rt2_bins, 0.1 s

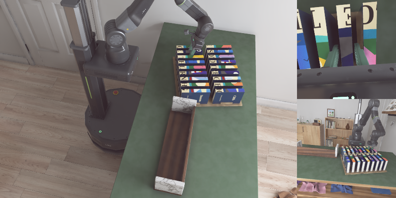R 498 129 105, -27 -7 -96, -25 97 0, 33. Base. Camera 531 -1148 1281, -14 59 -80, 97 23 0

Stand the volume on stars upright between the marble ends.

0 128 128 128 128 128 128 254 128 128 128
